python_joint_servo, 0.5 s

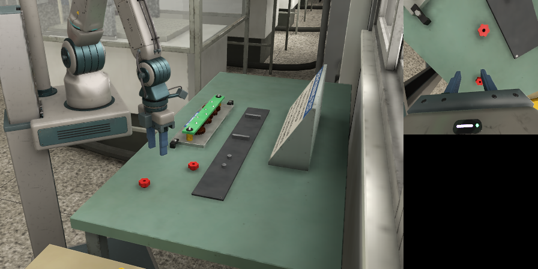R joints 73 24 7 134 -8 22 -78, 198 -322 90, 0 1 -100, 32 -95 -1, 46. Torso joints 594. Base. Camera -75 -1343 632, 34 84 -43, 93 -37 0
arm.servo_j([1.283, 0.426, 0.130, 2.347, -0.133, 0.386, -1.365])
arm.gripper.move(0.046)
torso.move(0.594)
base.move(0.000, 0.000, 0.000)

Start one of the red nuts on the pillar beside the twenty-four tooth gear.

arm.servo_j([1.511, 0.535, 0.195, 2.271, -0.275, 0.364, -1.764])
